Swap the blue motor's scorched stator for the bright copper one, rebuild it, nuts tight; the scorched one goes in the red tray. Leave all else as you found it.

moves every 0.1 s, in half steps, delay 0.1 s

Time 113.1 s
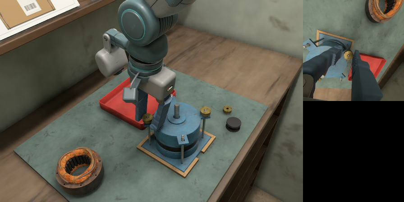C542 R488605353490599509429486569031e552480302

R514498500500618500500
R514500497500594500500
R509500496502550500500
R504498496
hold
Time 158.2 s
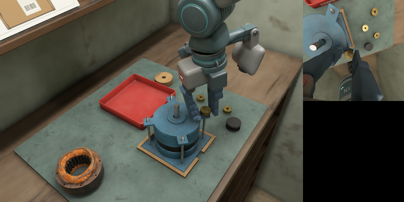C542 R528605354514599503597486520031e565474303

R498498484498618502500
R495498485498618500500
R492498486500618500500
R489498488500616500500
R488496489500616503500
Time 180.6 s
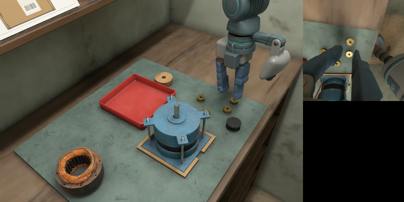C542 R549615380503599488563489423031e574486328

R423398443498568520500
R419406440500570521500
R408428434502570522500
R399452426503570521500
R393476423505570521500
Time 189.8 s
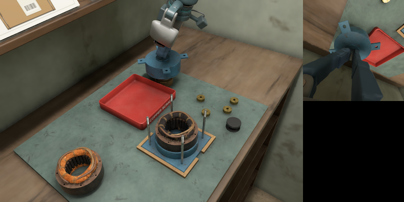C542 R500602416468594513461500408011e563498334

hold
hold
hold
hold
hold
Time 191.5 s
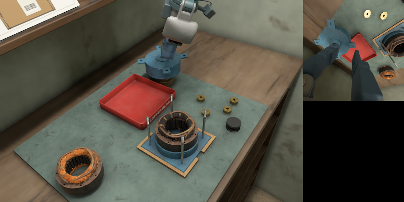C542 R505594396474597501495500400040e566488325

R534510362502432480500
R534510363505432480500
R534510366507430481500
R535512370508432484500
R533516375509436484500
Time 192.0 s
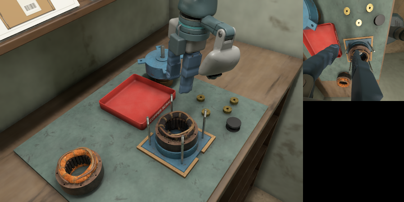C542 R514597362492600496553501415040e567476309

R529522389509442487500
R519536426505462491500
R510544464502482496500
R504534492
hold
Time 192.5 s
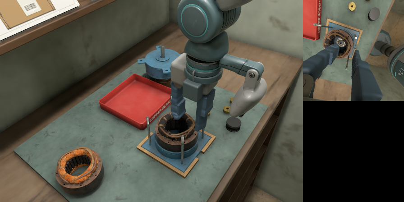C542 R519605343500600500579500439040e566471298

hold
hold
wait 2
R500498497
R500500497
hold
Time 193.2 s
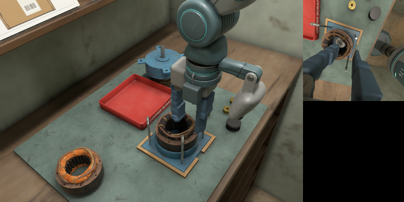C542 R519606344500600500579500438040e565472299

hold
hold
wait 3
R502518499
R499540498
R499550498
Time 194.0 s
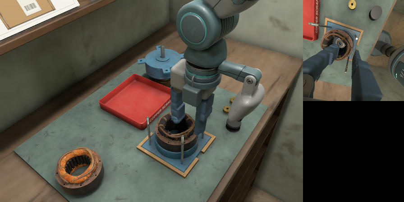C542 R519609344500600500579500438040e564472300

R499542498
R500536497
R500532500
R500520500
hold
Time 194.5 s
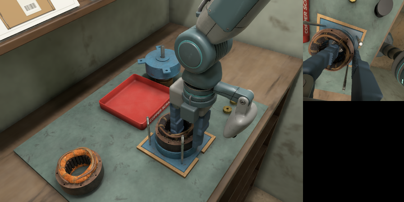C542 R518620344500600500579499438040e559478305

hold
R500496497
hold
R500498497501500502460
hold
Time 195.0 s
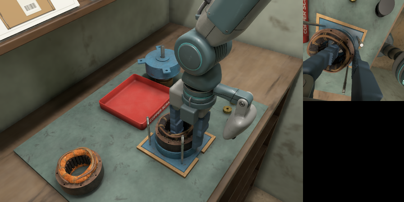C542 R518620344500600500579500438040e558479306

hold
R502496499
hold
hold
hold
hold
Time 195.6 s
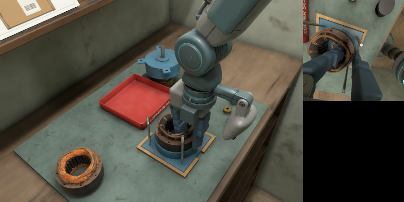C542 R518620344500600500579500438025e558478306

R502484499
R502468499
R502444499
R500426497
R500408497
R499392498
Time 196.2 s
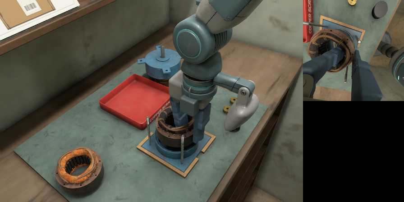C542 R518613344501600499579498438025e562475302

R497396500
R497414500
R499448498
R500474500
hold
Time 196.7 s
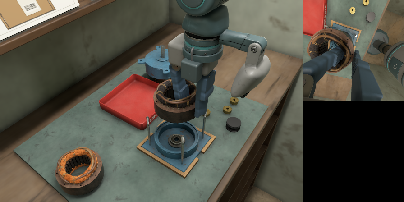C542 R518593344501600499579499438025e570468294

hold
hold
hold
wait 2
R484484525502496503500
R468480553502492503500
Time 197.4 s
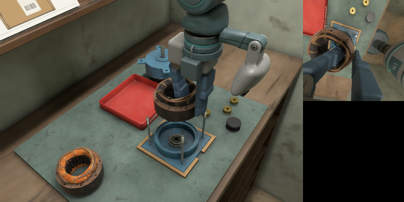C542 R518593344501600499579498438025e570468294

R453476582504488505500
R448480591505488504500
R447490592505486504500
R449510585505486504500
R454536580503484505500
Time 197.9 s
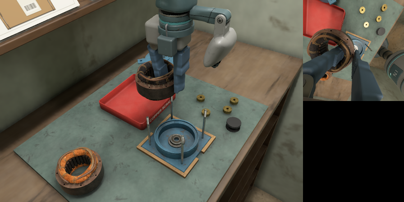C542 R507591363502600498584497446025e562476306

R457558573504484507500
R462570567505486504500
R465570562505486504500
R471564548504488504500
R481558531
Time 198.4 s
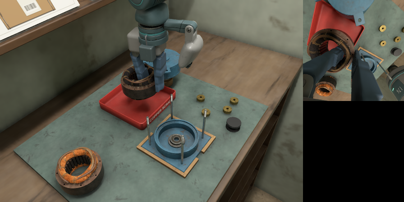C542 R496607382503600498591497458025e550495322

R491546515505498507500
R497538503
R501524497
R501516497
R499500498
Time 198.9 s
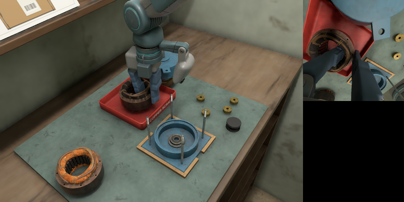C542 R494622386502600499592498461025e546505327

hold
R501494497
hold
hold
R501502497501500502515
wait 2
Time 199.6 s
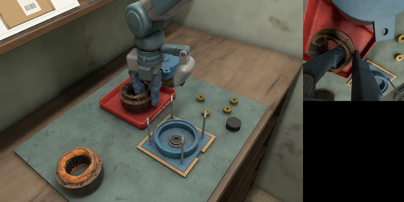C542 R493623386501600500592499461025e546505328

hold
hold
hold
hold
hold
R503476497
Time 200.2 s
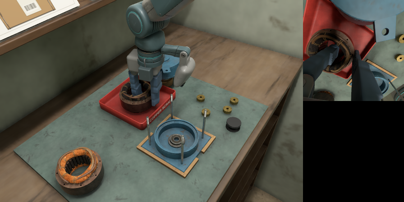C542 R493623386500600500592500461040e546505328

R505452496
R505424496
R501416487500502500500
R482434453500508500500
R460466413500512500500
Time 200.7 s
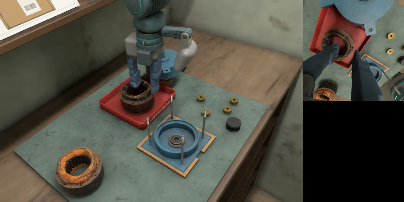C542 R493609385500600500592500460040e548499324

R445490384500512500500
R440496378500512500500
R442498377500514500500
R443500378498514501500
R443502378498512501500
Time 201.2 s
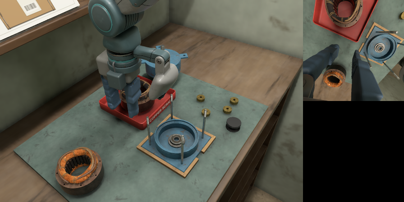C542 R479607357500600501586500449040e544491310

R442506378498512501500
R442508380498512501500
R446508384498512501500
R457506403498510501500
R467504428498508501500
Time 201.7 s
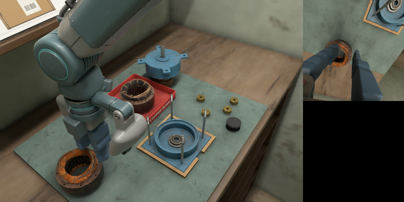C542 R465610327500600501580500440040e536489295

R484502462
R494498487
hold
hold
R502498499500500500500
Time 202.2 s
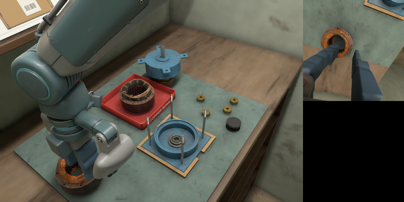C542 R462610320500600500579500438040e533490291

hold
hold
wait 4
R502518503
R503540508
R503550508
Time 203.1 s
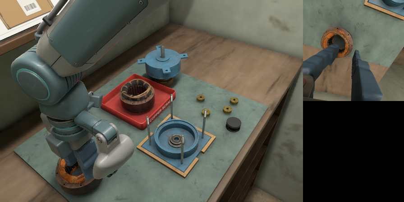C542 R462611320500600500579500438040e533491291

R501542504
R500536503
R501532502
R500520500
R502506499
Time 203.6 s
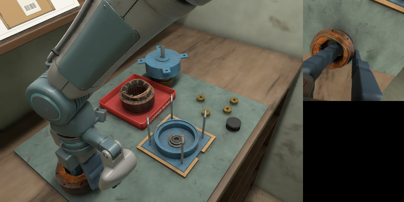C542 R462623322500600500579500438040e529497294

hold
hold
hold
R502498499500500500460
hold
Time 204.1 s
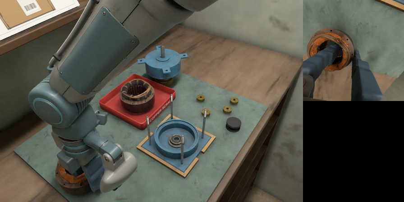C542 R462624322500600500579500438040e528497294

hold
hold
hold
hold
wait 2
R502482499
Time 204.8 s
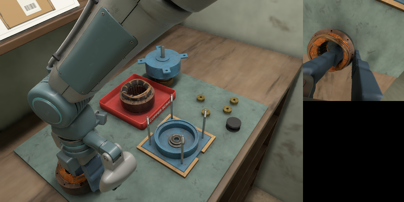C542 R461624322500600500579500438025e528497294

R502466499
R500448500
R498440501
R500448500
hold
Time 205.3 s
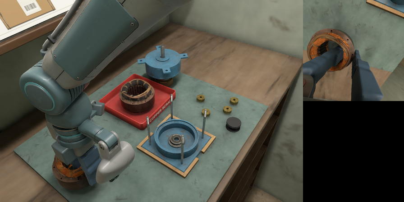C542 R462617322502600499579498438025e530494293

hold
hold
R500488500505500506500
hold
hold
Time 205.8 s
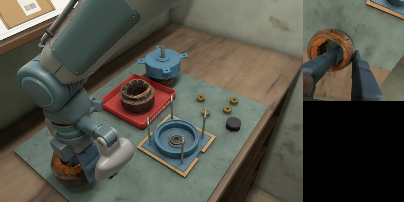C542 R462615322501600499579499438025e531493293

R502490499504500505500
hold
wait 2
R500488500504500505500
hold
hold
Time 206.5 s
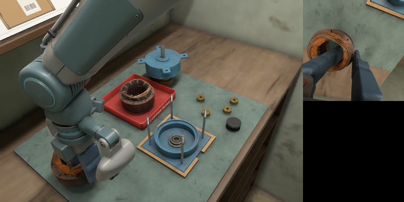C542 R462615322500600500579500438025e532493293

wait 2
R523466507
R546442517
R569418527
R580412531
R583410531
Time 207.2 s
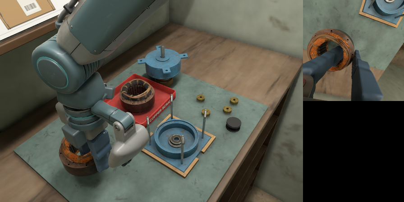C542 R469607325499600500579501438025e539485292

R584414533
R591432535
R599456538
R608480540
R610496543
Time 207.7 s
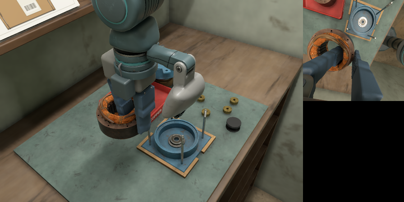C542 R492591334499600500579501438025e558472291

R610504543
R604512540
R570536526
R534562511
R507576499
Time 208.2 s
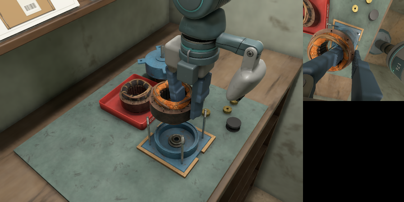C542 R517596344499600500578501438025e569469295

R499570498
R500556497
R503542498
R503520498
R499500498
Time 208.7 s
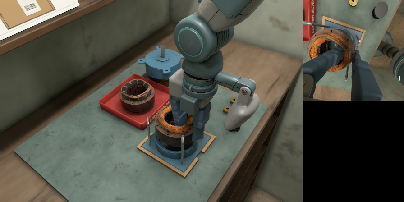C542 R518615344500600500579500438025e561476303

hold
R499488498504500502500
hold
hold
hold
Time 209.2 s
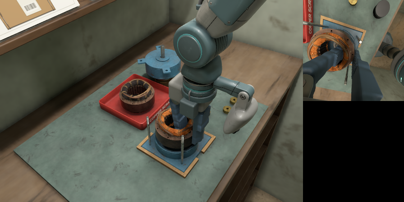C542 R518616344501600500578500438025e560476304

hold
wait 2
R500496497506500511500
R500504497508500514500
R500508497511500517500
R502506499512500516500
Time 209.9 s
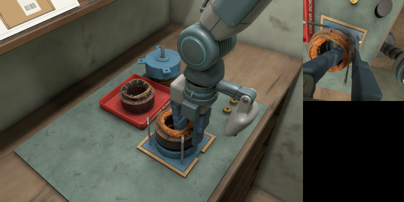C542 R518617344497600502579504438025e560476304

R503500498
R505494496
R505490493
R505490493
R505490493501500502500
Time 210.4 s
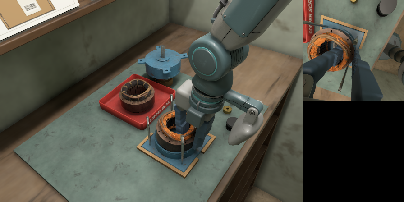C542 R518620344492599506578510438025e561476304

R506490495498500497500
R505492496495500494500
R502492496494500492500
R500492497495500494500
R500492497498500497500
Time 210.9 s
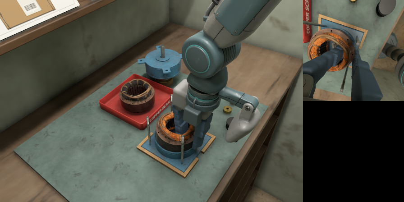C542 R518620344497600502578504438025e559477305

R500492497500500500500
hold
hold
R500500497500500500515
hold
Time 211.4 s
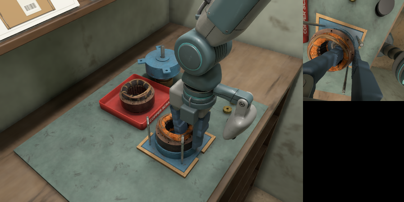C542 R518620344500600499578499438025e558478306

hold
hold
R502498499
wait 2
R503480498
R503458498
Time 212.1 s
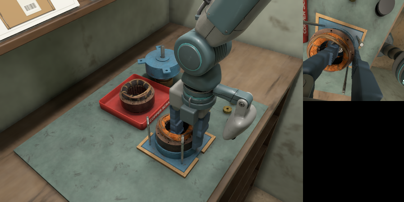C542 R518620344500600499579499438040e558479306

R502432499498504501500
R501416504498510501500
R496404524494526505500
R489400546492542509500
R482410572490554512500
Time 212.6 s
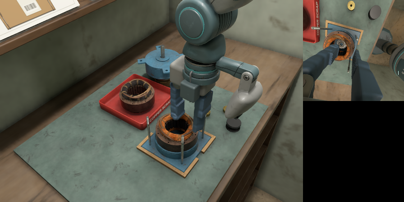C542 R518604346499600498573499432040e566472300

R479428586491558513500
R475458601492558514500
R471480613495556513500
R471494618496556514500
R470500621499556516500
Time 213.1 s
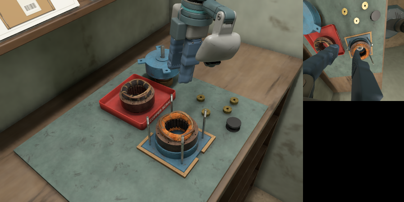C542 R512589369485599494533499405040e569475308

R472502621500556516500
R473504619502554516500
R472506617504554516500
R473508612505552516500
R479506595506542511500
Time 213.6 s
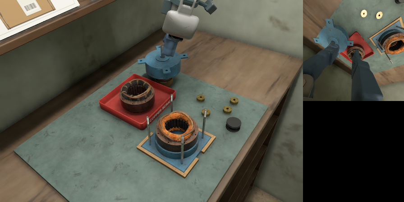C542 R504590400472596503485499401040e566487324

R485504570506532509500
R491500537506518504500
hold
hold
R500496496501500502500
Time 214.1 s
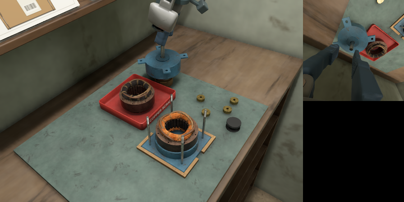C542 R500591415469594513462500408040e564494331

R501498497
hold
hold
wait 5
R502496495
hold
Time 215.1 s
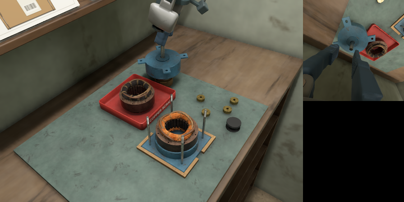C542 R500591415468594513462500408040e564494331

hold
hold
R504514498500500500484
R506532500
R506540500
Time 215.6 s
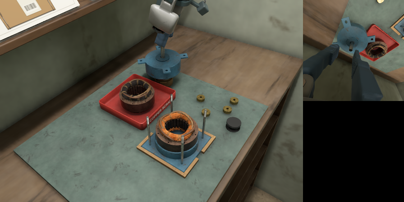C542 R500593415468594513462500408034e564494331

R503530501
R502524499
R502522499
R504514498
hold
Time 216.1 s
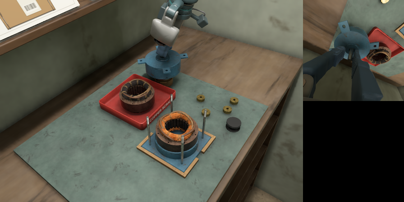C542 R501602416468594513462500408024e563497333

hold
hold
hold
R501496497502500499476
hold
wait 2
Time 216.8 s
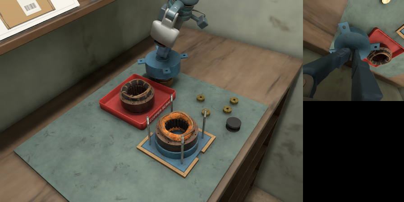C542 R501602416468594514462501408011e563498333

hold
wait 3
R501484497
R501470497
R501452497
R503442497
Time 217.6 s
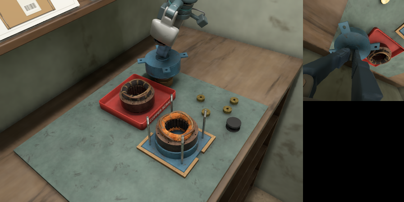C542 R501600416469594513462500408011e563497333

R503450497
hold
hold
hold
hold
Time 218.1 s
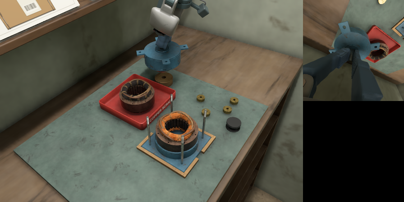C542 R501594416469594513462500408011e564495331

hold
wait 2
R507470469
R509450438
R511430411501500502500
R511428402
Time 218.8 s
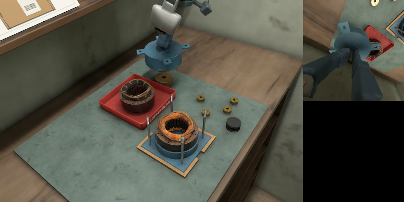C542 R502589408468594514461501408011e566489327

R510430398
R511436396
R510448390498500501500
R512462384
R511478382
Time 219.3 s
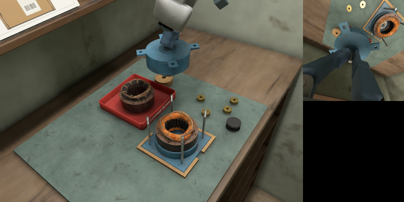C542 R504575382468594513461500408011e573472306

R512486382500500500500
R512492380
R512496386
R510518417498500501500
R507542456
